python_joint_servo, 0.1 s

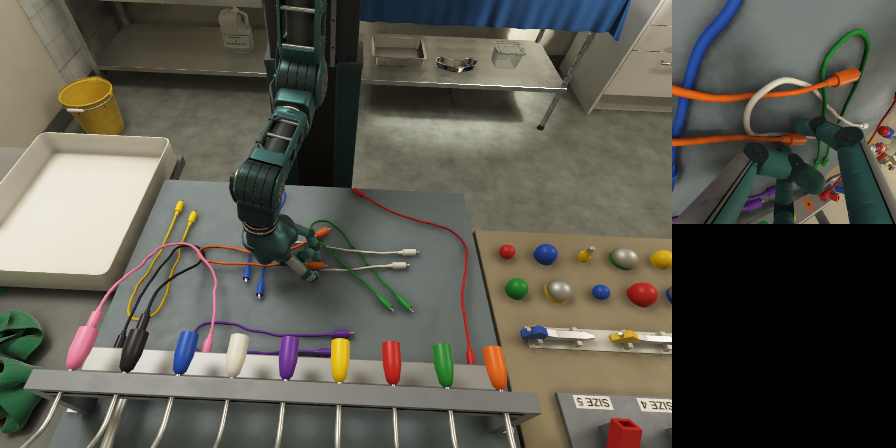R joints 9 1 93 -7 -93 -101, 382 17 871, -1 54 -84, -1 84 54, 35, tips 0 30 107, 20 12 153, -20 12 153. Torso joints 824. Base. Camera 780 68 1526, -61 0 -79, -3 100 3
arm.servo_j([0.163, 0.024, 1.622, -0.121, -1.625, -1.755])
arm.gripper.move(0.035)
arm.move_thumb(0.000, 0.030, 0.107)
arm.move_index(0.020, 0.012, 0.153)
arm.move_middle(-0.020, 0.012, 0.153)
torso.move(0.824)
base.move(0.000, 0.000, 0.000)

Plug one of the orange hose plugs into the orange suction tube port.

arm.servo_j([0.168, 0.021, 1.629, -0.121, -1.630, -1.756])
arm.move_index(0.021, 0.012, 0.153)
arm.move_middle(-0.021, 0.011, 0.152)
